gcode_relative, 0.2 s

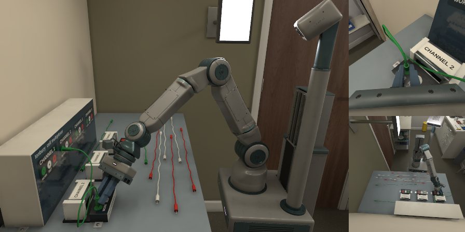R 588 338 57, 42 58 -69, 82 -57 2, 11. Base. Camera 344 945 530, 4 -95 -32, -100 -5 2

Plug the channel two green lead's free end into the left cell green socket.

G91 G1 X-0.1 Y0.0 Z-5.0 A0.0 B0.0 C0.0 S0.4
